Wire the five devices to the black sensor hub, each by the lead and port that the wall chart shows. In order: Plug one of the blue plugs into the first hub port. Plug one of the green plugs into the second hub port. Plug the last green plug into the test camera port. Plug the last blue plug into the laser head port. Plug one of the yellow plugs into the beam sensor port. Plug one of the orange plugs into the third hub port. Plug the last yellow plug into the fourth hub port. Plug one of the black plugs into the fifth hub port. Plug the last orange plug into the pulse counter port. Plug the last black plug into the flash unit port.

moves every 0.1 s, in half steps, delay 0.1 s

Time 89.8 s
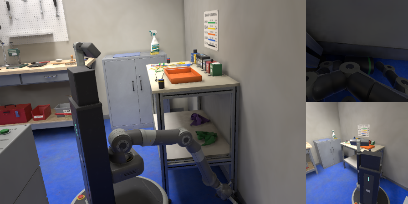C518 R620817625567574502508496400080t500453671i530451556m500557678r470450554e530679609

hold
Rt500502499m500490500
Rt500515498m500484500
Rt500515498
Rt500512498
Rt500511497m500491499
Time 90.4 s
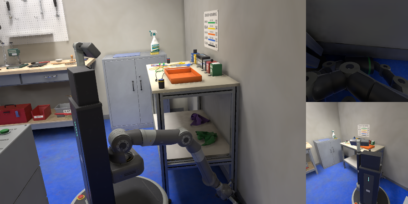C518 R620817625567574502508496400062t500461670i530451556m500546678r470450554e530679609

R501500499t500512496m500485498
Rt500512496m500482497
Rt500513496
Rt500513496
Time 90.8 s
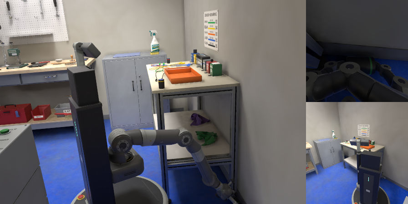C518 R620817625567574502508496400060t500464669i530451556m500547679r470450554e530679609

Rt500514496
hold
R500500500
hold
R497496500
R492492500
R486482499
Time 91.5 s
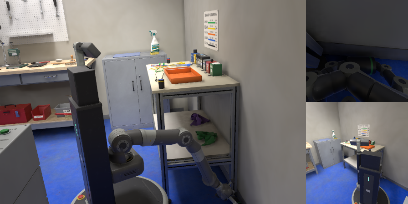C518 R620817625567574502507496400060t500466669i530451556m500549679r470450554e530679609

R479474495e506462497
R467456487e509438492
R453444481e511422485
R449438477500502500500
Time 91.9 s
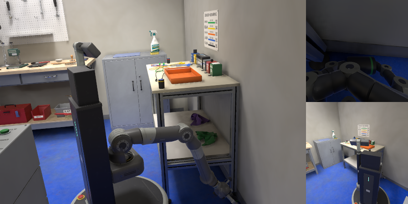C518 R615811623567574502507496400060t500466669i530451556m500549679r470450554e531670608

R450440470
R452440466
R455442463500502500500
R453442461
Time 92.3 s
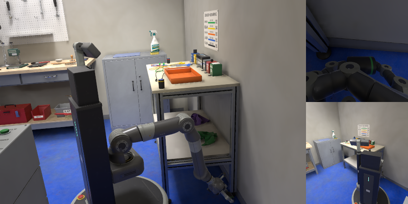C518 R604798617568574502507496400060t500466669i530451556m500549679r470450554e532652602

R454444459
R456444456500502500500
R458446454
R458444454
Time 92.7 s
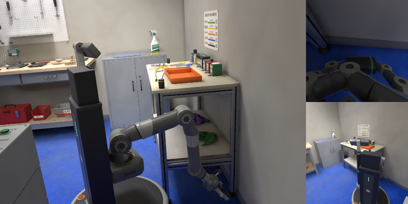C518 R593785608568574501506496400060t500466669i530451556m500549679r470450554e531637595

R459444453
R459444453500502500500e478440474
R459442456
R461440457499502501500
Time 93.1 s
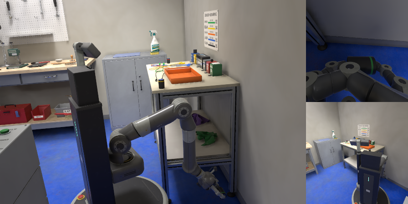C518 R584773598568574501505497400060t500466669i530451556m500549679r470450554e527624587

R463438458
R466436460500502500500
R469434463
R474434469
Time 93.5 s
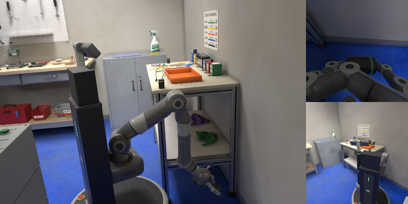C518 R575759588567574500504496400060t500466669i530451556m500549679r470450554e520609581

R480436475
R486448485
R495460491
R499472496
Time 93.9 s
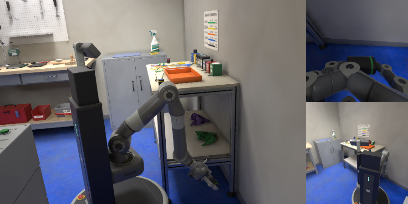C518 R571745583567574500504497400060t500466669i530451556m500549679r470450554e510597577

R499480499
R500490500
R500496500
hold
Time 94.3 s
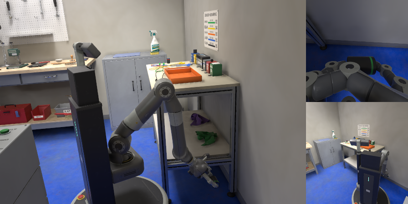C518 R570741582567574500504496400060t500466669i530451556m500549679r470450554e506593577

hold
R500498500
R500496500
R500490500e498488504
R500482500e501482504
R500476500e501476501
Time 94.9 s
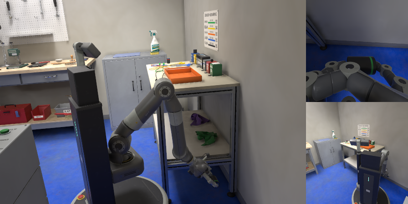C518 R570740582567574500504496400060t500466669i530451556m500549679r470450554e505592577

R500472500e500472500
R500466500e500466500
R500460500e497460500
R500454500e492454500
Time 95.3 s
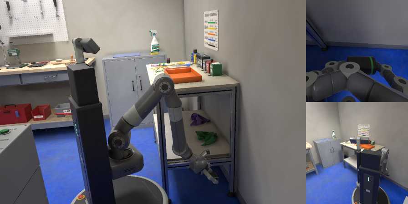C518 R570734582567574500504496400060t500466669i530451556m500549679r470450554e505585577

R497454500e492454500
R500456500e496456501
R500458500e499458501
R500460500e500460500
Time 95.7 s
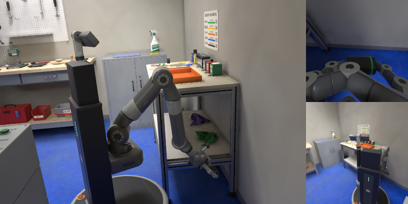C518 R570724582567574500504496400060t500466669i530451556m500549679r470450554e504576577

R500460500e500460500
R500460500e500460500
R500458500e499458501
R500458500e497458500
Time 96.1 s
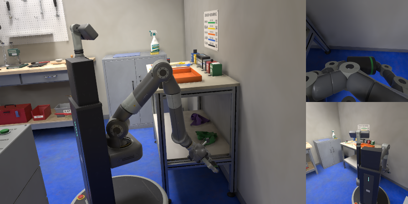C518 R570715582567574500504496400060t500466669i530451556m500549679r470450554e504567577

R500460500e499460499
R500462500e500462500
R500462500e501462501
R500458500e499458501
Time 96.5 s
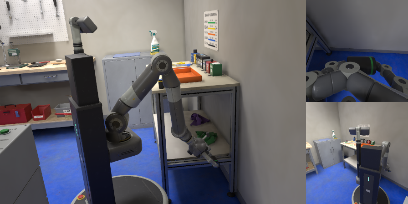C518 R570706582567574500504496400060t500466669i530451556m500549679r470450554e504558577

R500458500e499458501
R500460500e500460500
R500462500e501462499
R499458499e497458500
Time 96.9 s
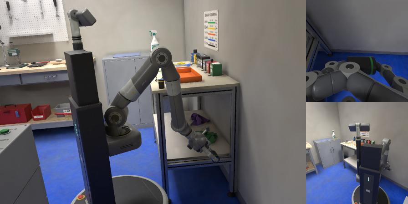C518 R570697583567574500504496400060t500466669i530451556m500549679r470450554e504549577

R499460499e499460501
R499458501e499460501
R499460501e500458500
R500460500e500460500
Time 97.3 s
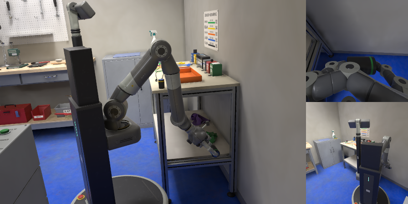C518 R570688582567574500504496400060t500466669i530451556m500549679r470450554e504540577

R500462500e500460500
R500462500e500460500
R500462500e500460500
R500458500e497458500
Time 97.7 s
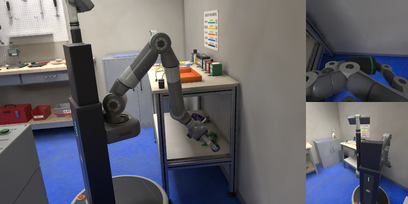C518 R570680583567574500504496400060t500466669i530451556m500549679r470450554e504532577

R500458500e497458500
R500462500e500462500
R500462500e499460501
R500460500e499460501
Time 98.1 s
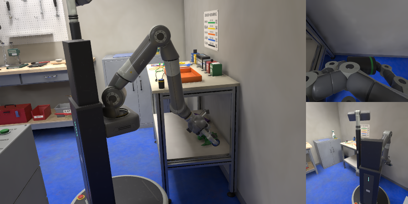C518 R570671583567574500504496400060t500466669i530451556m500549679r470450554e504523577

R499460499e500460500
R500462500e500460500
R500462500e500462500
R500460500e497460500
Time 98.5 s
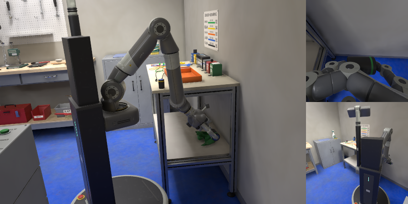C518 R570662582567574500504496400060t500466669i530451556m500549679r470450554e504515577

R500460500e499460501
R499460501e499460501
R500462500e500462500
R499462499e499460499
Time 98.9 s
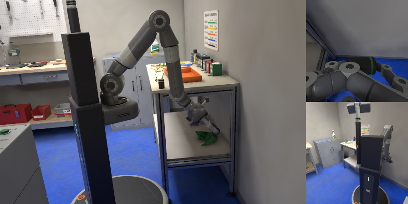C518 R570654583567574500504496400060t500466669i530451556m500549679r470450554e504506577

R499462499e500460500
R500462500e501462501
R500466500e506466500
R500474500e510472499
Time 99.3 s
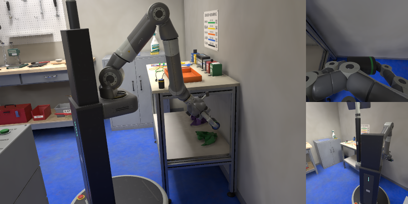C518 R570646582567574500504496400060t500466669i530451556m500549679r470450554e504498577

R500480500e506478500
R499486501e501486501
hold
hold
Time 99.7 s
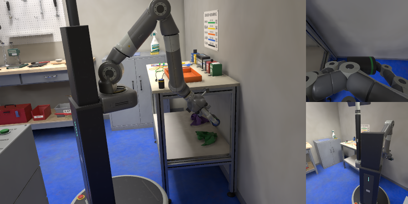C518 R570641582567574500504496400060t500466669i530451556m500549679r470450554e506493577

hold
hold
R500498497
R500498497500502503500
R502498496500504503500
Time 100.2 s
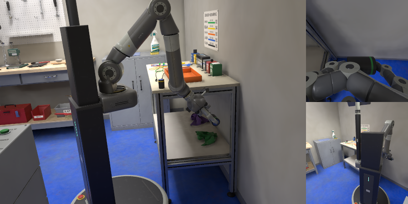C518 R570641582567574500504496400060t500466669i530451556m500549679r470450554e506493577

R503500497500506503500e498498515
R502502496498506504500e498498521
R500500494500506506500
R502498493500508506500e493496522
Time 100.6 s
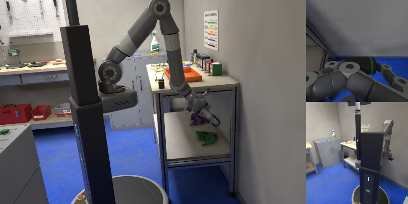C518 R571642581565576497500496400060t500466669i530451556m500549679r470450554e506492580

R503498494500510506500
R504498496500510506500e492496529
R503498492498512507500
R502498493500512508500e490496534
